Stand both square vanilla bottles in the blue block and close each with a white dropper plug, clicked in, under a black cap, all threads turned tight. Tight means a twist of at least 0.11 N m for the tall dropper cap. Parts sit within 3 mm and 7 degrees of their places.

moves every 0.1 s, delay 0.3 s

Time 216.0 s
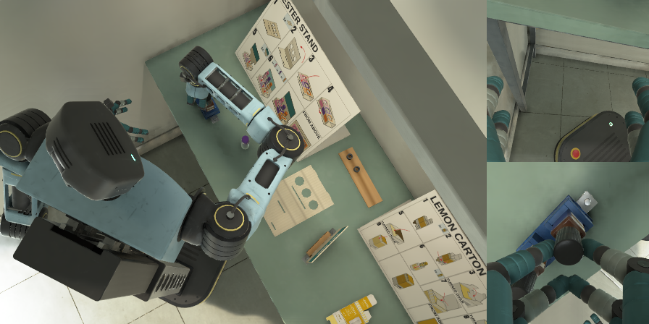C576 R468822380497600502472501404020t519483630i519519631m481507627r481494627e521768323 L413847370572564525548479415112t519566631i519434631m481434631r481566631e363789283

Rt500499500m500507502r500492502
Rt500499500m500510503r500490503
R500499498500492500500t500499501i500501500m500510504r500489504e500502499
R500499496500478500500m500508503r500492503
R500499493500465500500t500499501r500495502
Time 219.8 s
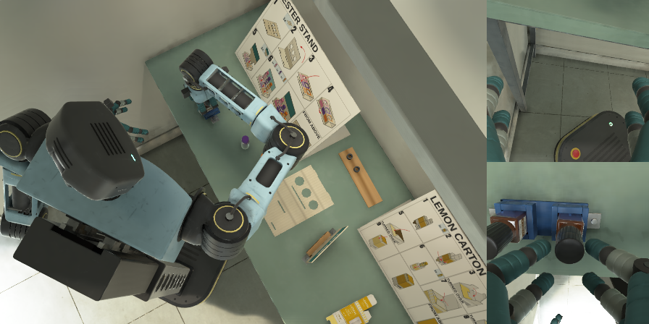C576 R469822377497600499557501418030t519477631i519523631m481522631r481478631e524765323 L413847370572564525548479415112t519566631i519434631m481434631r481566631e363789283

hold
hold
Rt500505500i500494500m500494500r500506500
Rt500511500i500488500m500488500r500512500
Rt500511500i500488500
Rt500504498i500491497m500492497r500508497
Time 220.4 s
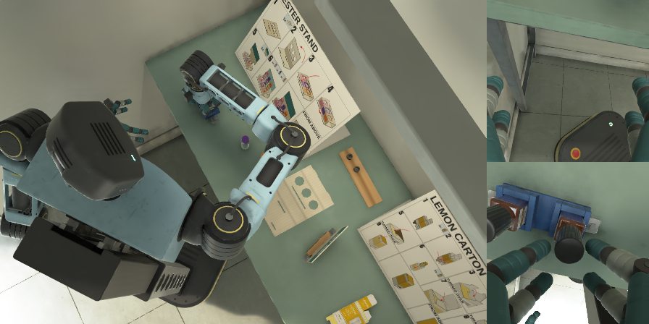C576 R469822376498600499569501428028t519478631i519523631m481522631r481478631e525764323 L413847370572564525548479415112t519566631i519434631m481434631r481566631e363789283

Rt500514493i500473486m500479488r500521488
Rt500525485i500459472m500467476r500533476
Rt500528483i500458470m500470476r500530476
Rt500531483i500457469m500470477r500530477
hold
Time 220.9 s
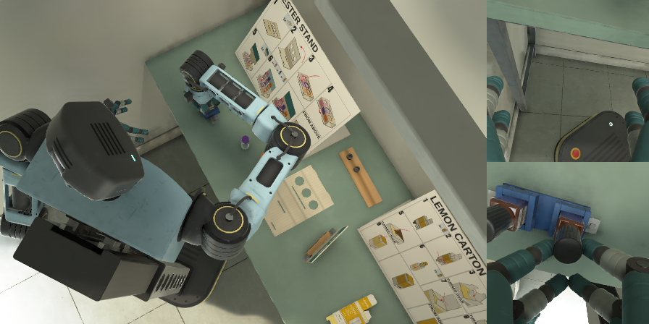C576 R469822376498600498569501428018t518483630i519517631m481506627r481494627e525764323 L413847370572564525548479415112t519566631i519434631m481434631r481566631e363789283

Rt500530484
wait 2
Rt500516493i500475488m500483490r500516490
Rt500501500i500501500m500500499r500500499
Rt500498500i500502500m500502500r500498500
Rt500496500i500503500m500504500r500496500
Rt500496500i500503500m500504500
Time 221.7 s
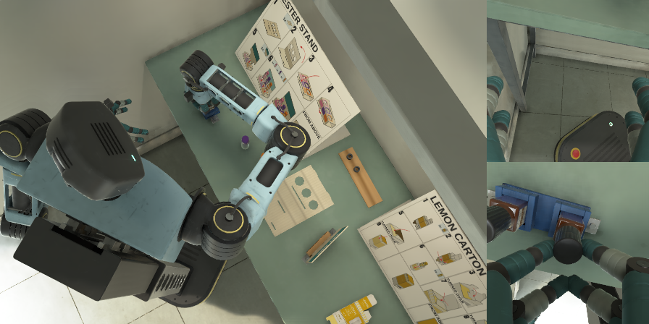C576 R469822376498600498569500428018t518484630i519518631m481505626r481495626e525764323 L413847370572564525548479415112t519566631i519434631m481434631r481566631e363789283

Rt500497500r500497500
Rt500500499
Rt500499501m500508503r500492503
R502499498500492500500m500510504r500490504
R503499497500479500500t500498501m500510503r500490503
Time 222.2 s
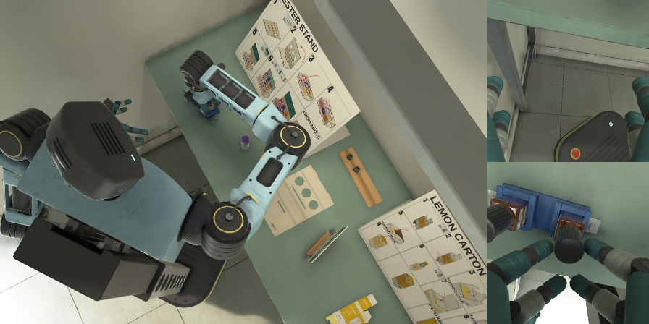C576 R469822376497600499569501428028t518479630i519523631m481510627r481490626e525764323 L413847370572564525548479415112t519566631i519434631m481434631r481566631e363789283

R505500496500466500500m500507502r500493502
R506500496500458500500r500495501
R506500496500462500500m500503501r500497501
R504499497500475500500
hold
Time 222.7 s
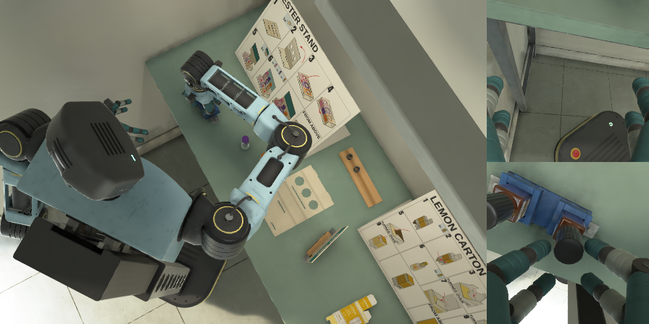C576 R470822375498600498587501452029t518477631i519523631m481521630r481479630e526762323 L413847370572564525548479415112t519566631i519434631m481434631r481566631e363789283

hold
hold
hold
Rt500505500i500493499m500494500r500506500
Rt500511500i500488499m500488500r500512500
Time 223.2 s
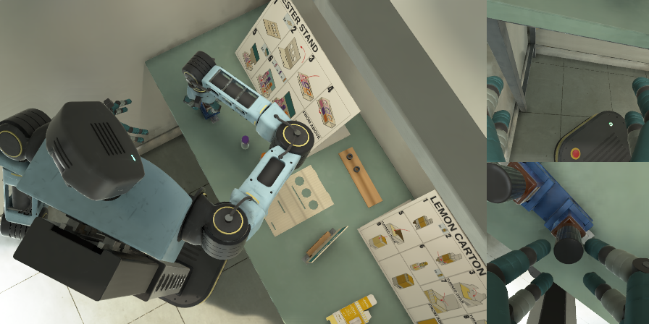C576 R471822375499600497596501472030t518477631i519523631m481523631r481477631e527761323 L413847370572564525548479415112t519566631i519434631m481434631r481566631e363789283

Rt500511500i500489500
Rt500507497i500487495m500489495r500511495
Rt500517491i500469483m500476486r500524486
Rt500527483i500456468m500466473r500534473
Rt500528483m500471478r500529478
Rt500531483i500456468m500470478r500529478
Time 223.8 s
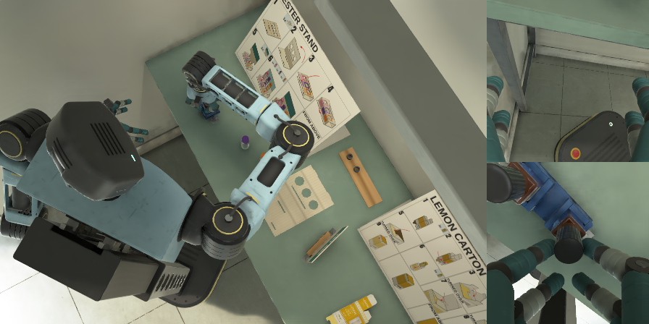C576 R471822375499600497596500472019t518483631i519518632m481509629r481491629e527761323 L413847370572564525548479415112t519566631i519434631m481434631r481566631e363789283

hold
hold
Rt501530484
Rt500523489i500464478m500477484r500523484
Rt500508497i500486495m500492496r500509496
Rt500499500i500501500m500501500r500499500
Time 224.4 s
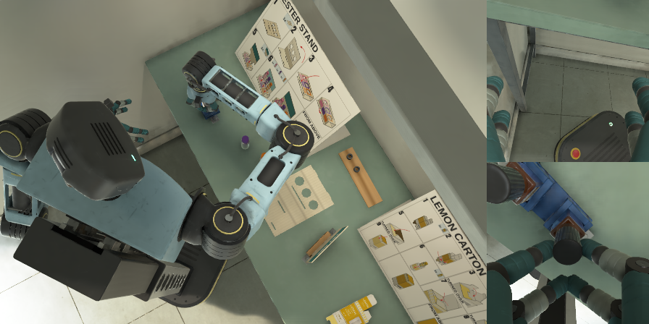C576 R471822375499600497596500472017t518483630i519516631m481504626r481495626e527761323 L413847370572564525548479415112t519566631i519434631m481434631r481566631e363789283

Rt500497500i500503500m500503500r500497500
Rt500496500i500504500m500504500r500496500
hold
Rt500499500r500498500
Ri500502500m500508502r500492502
R501500499500497500500t500499501m500511503r500490503
R503500499500485500500m500511503r500490503
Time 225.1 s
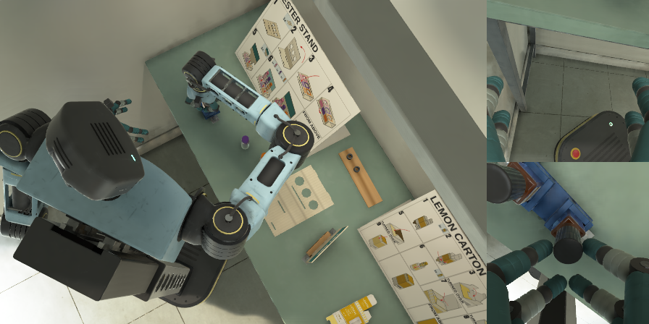C576 R471822375499600497596500472027t518478630i519521631m481509627r481490627e527761323 L413847370572564525548479415112t519566631i519434631m481434631r481566631e363789283

R505500498500471500500r500493503
R506499498500461500500m500505502r500495502
R506499499500458500500t500499500m500503501
R504499499500469500500
R502500499500482500500
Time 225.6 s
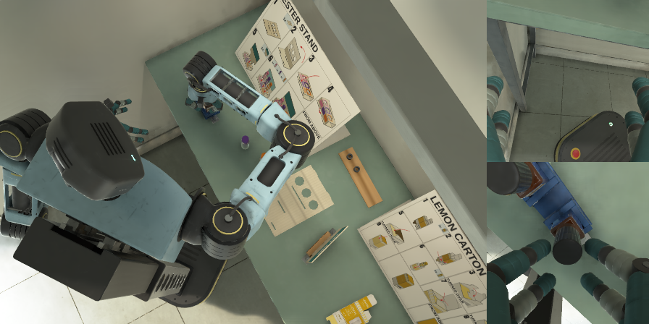C576 R472822374500600497600500496029t518477631i519523631m481521630r481479631e528760323 L413847370572564525548479415112t519566631i519434631m481434631r481566631e363789283

R501500499r500499500
hold
hold
hold
Rt500512500i500488500m500488500r500512500
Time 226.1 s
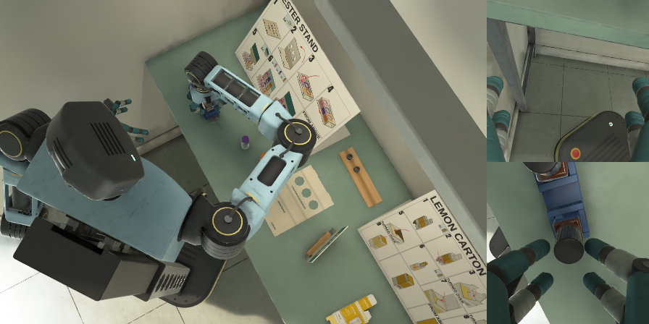C576 R473822374500600497597500524030t518476631i519523631m481523631r481477631e528759323 L413847370572564525548479415112t519566631i519434631m481434631r481566631e362789283

hold
Rt500506500i500494500m500494500r500506500
Rt500509495i500481491m500486493r500515493
Rt500521488i500464478m500472482r500528481
Rt500529482i500456467m500465473r500536472
R499499499501503500500i500458469m500472478r500528477
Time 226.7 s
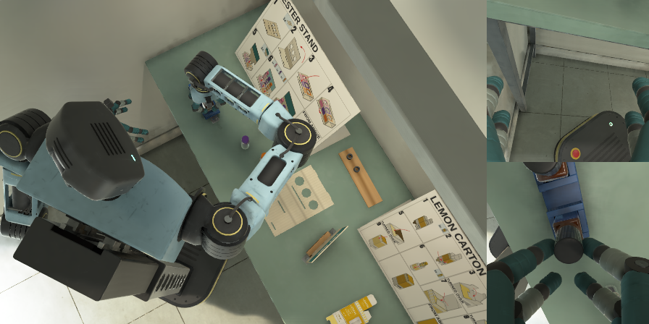C576 R473822374500600497597500524020t518483632i519519633m481514631r481486631e528759323 L413847370572564525548479415112t519566631i519434631m481434631r481566631e363789283

R498499499501509501500t501531483i500456468m500470477r500530477
R498499499500514501500
R497499499500517501500i500456467
R497499499500518500500
R496499499500519500500
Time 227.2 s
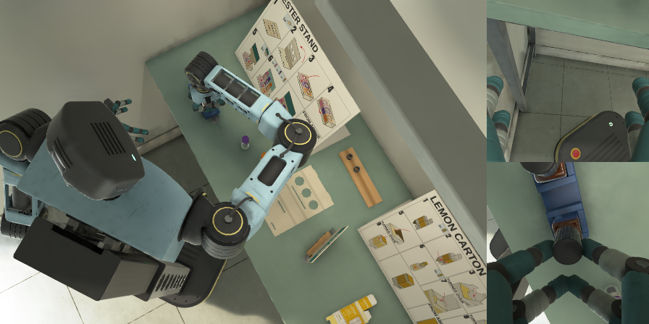C576 R473822374500600498598500519017t519484630i519517631m481505626r481496626e528759323 L413847370572564525548479415112t519566631i519434631m481434631r481566631e363789283

R496499499500519500500
R496499499500519500500
R497499499500518500500
R497499500500518501500
R497499500500518501500
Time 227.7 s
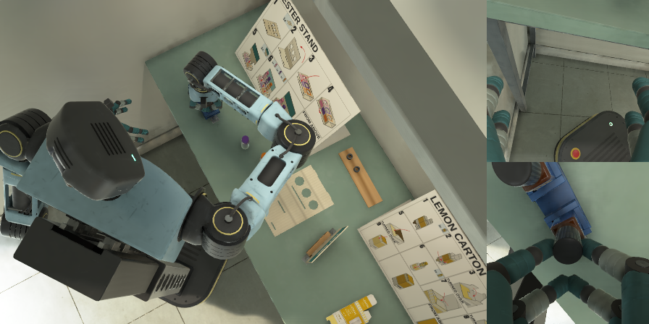C576 R472822374499600497600500493017t519484630i519517631m481505626r481496626e527760323 L413847370572564525548479415112t519566631i519434631m481434631r481566631e363789283

R497500500501519500500
R497500500501519500500
R497500500501519500500
R497499501500518500500
R497499501500518501500
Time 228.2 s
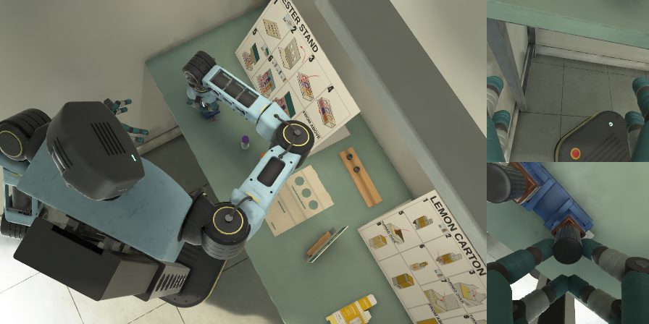C576 R471822375499600497595501468017t519484630i519517631m481505626r481496626e527761323 L413847370572564525548479415112t519566631i519434631m481434631r481566631e363789283

R497499501500519501500
R497500501500519501500e497508498
R497500501500517500500
R498500501500513500500
R498500500501509500500
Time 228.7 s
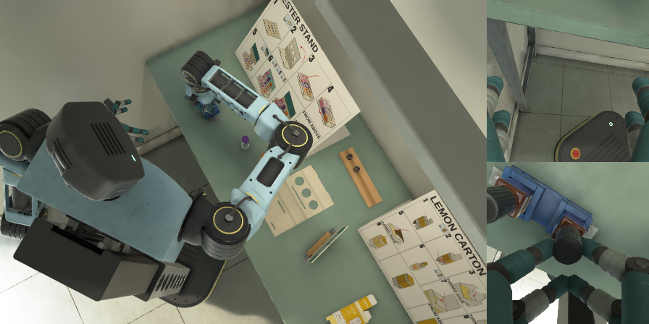C576 R470822375498600498583501444017t519484630i519517631m481505626r481496626e526763323 L413847370572564525548479415112t519566631i519434631m481434631r481566631e363789283

R499500500501507500500
R499499500501507500500
R499499500500507500500
R499499500500507500500t500530484i501455466
R499500501500507501500
